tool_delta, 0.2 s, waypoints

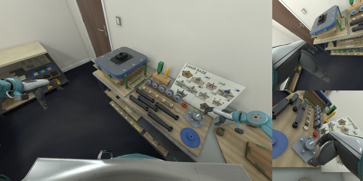R 506 591 253, 0 100 0, -38 0 93, 64, tips 15 7 125, 21 86 126, 4 87 125. L -413 368 269, 0 100 0, -3 0 -100, 96, tips 15 12 123, 21 -106 124, 4 -106 125. Base. Head 1 50. Camera 717, 0 76 65, 100 0 0

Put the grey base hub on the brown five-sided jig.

R500499500500500500501t500500500i500500500m500500500 L501501499500500500500 B510506536
